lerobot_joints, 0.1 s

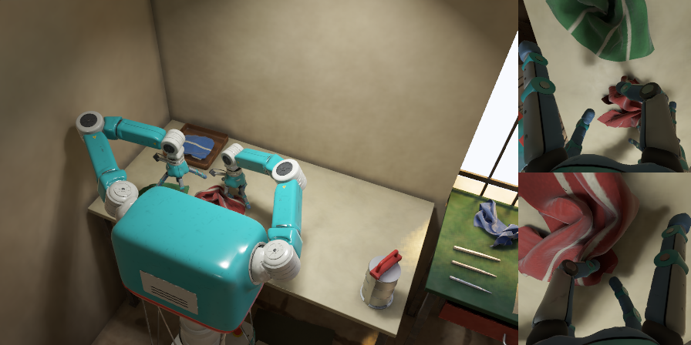R joints 103 7 -95 66 -75 72 -74, 453 80 32, 0 -1 -100, 87 -50 1, 23, tips 0 -18 123, 93 0 111, 0 18 123, -92 0 112. L joints 89 78 -71 138 -78 84 124, 319 243 140, -1 0 -100, 72 70 -1, 46, tips 0 29 123, 93 0 111, 0 -30 123, -96 0 108. Torso joints 334. Base. Camera -684 -557 1460, 64 30 -71, 43 -90 0
{"right_j1.pos": 103.5, "right_j2.pos": 7.4, "right_j3.pos": -94.8, "right_j4.pos": 65.7, "right_j5.pos": -75.2, "right_j6.pos": 71.8, "right_j7.pos": -74.4, "right_grip.pos": 18, "right_thumb_x.pos": 0.0, "right_thumb_y.pos": -18.2, "right_thumb_z.pos": 123.3, "right_index_x.pos": 93.3, "right_index_y.pos": 0.0, "right_index_z.pos": 111.2, "right_middle_x.pos": 0.0, "right_middle_y.pos": 18.2, "right_middle_z.pos": 122.9, "right_ring_x.pos": -92.2, "right_ring_y.pos": 0.0, "right_ring_z.pos": 112.1, "left_j1.pos": 89.0, "left_j2.pos": 77.6, "left_j3.pos": -71.4, "left_j4.pos": 138.3, "left_j5.pos": -77.6, "left_j6.pos": 84.2, "left_j7.pos": 124.1, "left_grip.pos": 36, "left_thumb_x.pos": 0.0, "left_thumb_y.pos": 29.5, "left_thumb_z.pos": 123.1, "left_index_x.pos": 93.1, "left_index_y.pos": 0.0, "left_index_z.pos": 111.3, "left_middle_x.pos": 0.0, "left_middle_y.pos": -29.6, "left_middle_z.pos": 123.1, "left_ring_x.pos": -96.1, "left_ring_y.pos": 0.0, "left_ring_z.pos": 108.3, "t1.pos": 333.6, "forward.pos": 0.0, "left.pos": 0.0, "turn_left.pos": 0.0}

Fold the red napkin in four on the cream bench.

{"right_j1.pos": 103.3, "right_j2.pos": 7.4, "right_j3.pos": -94.9, "right_j4.pos": 65.8, "right_j5.pos": -75.3, "right_j6.pos": 71.7, "right_j7.pos": -74.4, "right_grip.pos": 18, "right_thumb_x.pos": 0.0, "right_thumb_y.pos": -18.4, "right_thumb_z.pos": 123.4, "right_index_x.pos": 95.4, "right_index_y.pos": 0.0, "right_index_z.pos": 109.1, "right_middle_x.pos": 0.0, "right_middle_y.pos": 18.4, "right_middle_z.pos": 123.3, "right_ring_x.pos": -94.5, "right_ring_y.pos": 0.0, "right_ring_z.pos": 109.8, "left_j1.pos": 89.0, "left_j2.pos": 77.6, "left_j3.pos": -71.4, "left_j4.pos": 138.3, "left_j5.pos": -77.5, "left_j6.pos": 84.2, "left_j7.pos": 124.1, "left_grip.pos": 36, "left_thumb_x.pos": 0.0, "left_thumb_y.pos": 29.7, "left_thumb_z.pos": 123.1, "left_index_x.pos": 96.4, "left_index_y.pos": 0.0, "left_index_z.pos": 108.1, "left_middle_x.pos": 0.0, "left_middle_y.pos": -29.4, "left_middle_z.pos": 123.2, "left_ring_x.pos": -96.6, "left_ring_y.pos": 0.0, "left_ring_z.pos": 107.9, "t1.pos": 333.6, "forward.pos": 0.0, "left.pos": 0.0, "turn_left.pos": 0.0}
